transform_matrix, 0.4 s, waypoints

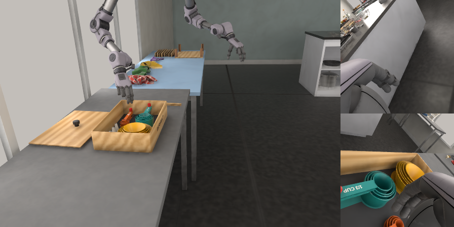R 280 -447 123, 0 0 -100, 95 -33 0, 48, tips 15 15 124, 23 78 125, 5 78 126, -11 40 66, -27 38 60. L 331 400 211, 0 -1 -100, -100 0 0, 96, tips 15 10 123, 26 -104 125, 5 -104 125, -11 -40 66, -27 -38 59. Base. Camera 1408 -1127 573, -70 60 -38, 66 75 -4
right matrix: 0.325 0.946 0.002 0.280 0.946 -0.325 0.003 -0.447 0.003 0.001 -1.000 0.123; gripper: 0.048; thumb: 0.015 0.015 0.124; index: 0.023 0.078 0.125; middle: 0.005 0.078 0.126; ring: -0.011 0.040 0.066; little: -0.027 0.038 0.060
left matrix: 0.003 -1.000 -0.003 0.331 -1.000 -0.003 -0.005 0.400 0.005 0.003 -1.000 0.211; gripper: 0.096; thumb: 0.015 0.010 0.123; index: 0.026 -0.104 0.125; middle: 0.005 -0.104 0.125; ring: -0.011 -0.040 0.066; little: -0.027 -0.038 0.059
base: 0.000 0.000 0.000

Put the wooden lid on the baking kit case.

right matrix: 0.692 0.722 -0.001 0.238 0.722 -0.692 0.000 -0.529 -0.001 0.000 -1.000 0.122; middle: 0.005 0.078 0.125
left matrix: 0.004 -1.000 -0.003 0.331 -1.000 -0.004 -0.004 0.400 0.004 0.003 -1.000 0.210; thumb: 0.015 0.011 0.123; index: 0.025 -0.104 0.125; middle: 0.005 -0.103 0.125
